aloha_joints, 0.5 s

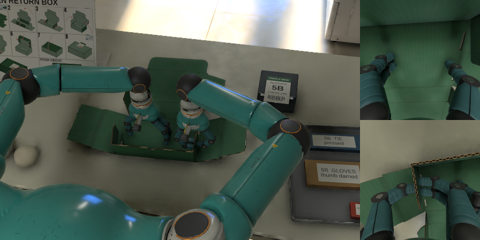R joints 101 51 -74 94 85 -87 -23, 522 -114 42, -3 -3 -100, 1 100 -3, 0, tips 0 -10 128, 12 4 130, -12 6 131. L joints 109 39 -86 81 90 -76 -25, 553 42 19, 1 -1 -100, 1 100 -1, 104, tips 0 62 146, 12 -59 147, -12 -59 147. Torso joints 379. Base. Camera -245 -333 1061, 63 21 -75, 25 -97 -6
[1.907, 0.689, -1.500, 1.412, 1.573, -1.326, -0.441, 0.82, 0.000, 0.062, 0.146, 0.012, -0.059, 0.147, -0.012, -0.059, 0.147, 1.762, 0.890, -1.283, 1.648, 1.491, -1.514, -0.408, 0.00, 0.000, -0.010, 0.128, 0.012, 0.004, 0.130, -0.012, 0.006, 0.131, 0.379, 0.000, 0.000, 0.000]

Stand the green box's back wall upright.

[1.886, 0.682, -1.506, 1.399, 1.573, -1.311, -0.455, 0.70, 0.000, 0.056, 0.147, 0.012, -0.059, 0.148, -0.012, -0.061, 0.147, 1.713, 1.016, -1.316, 2.057, 1.088, -1.401, -0.073, 0.00, 0.000, -0.008, 0.128, 0.012, 0.003, 0.129, -0.012, 0.003, 0.129, 0.379, 0.000, 0.000, 0.000]
